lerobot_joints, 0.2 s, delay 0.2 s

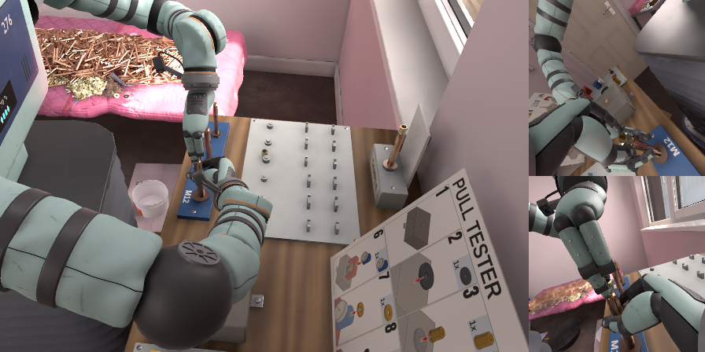R joints 76 36 -103 93 -6 33 121, 323 63 80, -76 46 -45, 52 85 0, 3, tips 13 28 105, 13 51 105, 5 37 62. L joints 43 45 -43 128 -132 87 137, 330 58 135, 0 0 -100, 4 100 0, 13, tips 13 -22 104, 13 -57 105, 5 -37 62. Torso joints 262. Base. Camera 387 -512 668, 9 68 -72, 100 -8 4
{"right_j1.pos": 76.2, "right_j2.pos": 36.0, "right_j3.pos": -103.2, "right_j4.pos": 92.7, "right_j5.pos": -5.8, "right_j6.pos": 33.0, "right_j7.pos": 120.9, "right_grip.pos": 4, "right_thumb_x.pos": 12.9, "right_thumb_y.pos": 27.6, "right_thumb_z.pos": 104.9, "right_index_x.pos": 13.3, "right_index_y.pos": 50.7, "right_index_z.pos": 105.1, "right_middle_x.pos": 5.3, "right_middle_y.pos": 36.6, "right_middle_z.pos": 62.3, "left_j1.pos": 43.1, "left_j2.pos": 45.2, "left_j3.pos": -43.2, "left_j4.pos": 128.1, "left_j5.pos": -131.7, "left_j6.pos": 87.4, "left_j7.pos": 136.8, "left_grip.pos": 16, "left_thumb_x.pos": 12.8, "left_thumb_y.pos": -21.7, "left_thumb_z.pos": 104.4, "left_index_x.pos": 13.1, "left_index_y.pos": -57.0, "left_index_z.pos": 105.2, "left_middle_x.pos": 5.3, "left_middle_y.pos": -36.8, "left_middle_z.pos": 62.1, "t1.pos": 261.7, "forward.pos": 0.0, "left.pos": 0.0, "turn_left.pos": 0.0}

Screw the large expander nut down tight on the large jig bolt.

{"right_j1.pos": 76.2, "right_j2.pos": 36.0, "right_j3.pos": -103.2, "right_j4.pos": 92.7, "right_j5.pos": -5.8, "right_j6.pos": 33.0, "right_j7.pos": 120.9, "right_grip.pos": 5, "right_thumb_x.pos": 12.5, "right_thumb_y.pos": 26.9, "right_thumb_z.pos": 104.8, "right_index_x.pos": 13.2, "right_index_y.pos": 51.7, "right_index_z.pos": 105.4, "right_middle_x.pos": 5.3, "right_middle_y.pos": 36.6, "right_middle_z.pos": 62.6, "left_j1.pos": 44.0, "left_j2.pos": 45.1, "left_j3.pos": -43.8, "left_j4.pos": 126.9, "left_j5.pos": -129.4, "left_j6.pos": 87.5, "left_j7.pos": 133.3, "left_grip.pos": 5, "left_thumb_x.pos": 12.9, "left_thumb_y.pos": -27.9, "left_thumb_z.pos": 104.5, "left_index_x.pos": 13.2, "left_index_y.pos": -51.4, "left_index_z.pos": 105.2, "left_middle_x.pos": 5.2, "left_middle_y.pos": -37.0, "left_middle_z.pos": 62.2, "t1.pos": 261.7, "forward.pos": -0.1, "left.pos": 0.0, "turn_left.pos": 0.0}
